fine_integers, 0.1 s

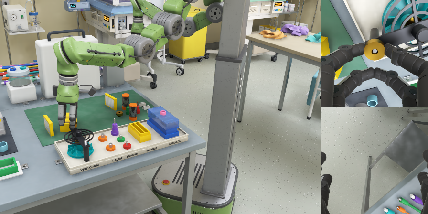R 443 -193 117, 0 0 -100, 1 100 0, 126, tips 18 -74 147, 18 74 147, -18 74 147, -18 -74 147. L 331 715 96, 8 4 -100, -45 90 0, 19, tips 18 17 146, 18 -18 146, -18 -5 141, -18 5 141. Base. Camera -283 1585 650, 28 -86 -43, -95 -32 3
44277,-19308,11750,-128,-31375,15,12610,1842,-7383,14668,1842,7364,14674,-1842,7364,14674,-1842,-7364,14674,33088,71541,9634,-6975,29718,366,1906,1832,1726,14562,1842,-1779,14583,-1842,-497,14134,-1842,467,14115,0,0,0

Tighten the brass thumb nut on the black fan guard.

44275,-19332,11744,-129,-31381,-5,12610,1842,-7381,14668,1842,7362,14674,-1842,7362,14675,-1842,-7362,14675,33288,70647,9709,144,30507,19,361,1861,-1039,13152,1842,2119,12334,-1842,1953,12584,-1842,-1980,12560,1,0,0
